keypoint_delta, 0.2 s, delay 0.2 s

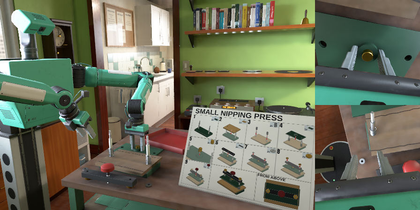R -291 317 973, 27 82 50, 88 -1 -47, 42. L -112 463 1182, 0 100 0, -88 0 47, 44. Base. Camera 483, -1 21 98, 100 3 0

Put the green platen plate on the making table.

R500501500 L500495500508500495491500505 B500500500
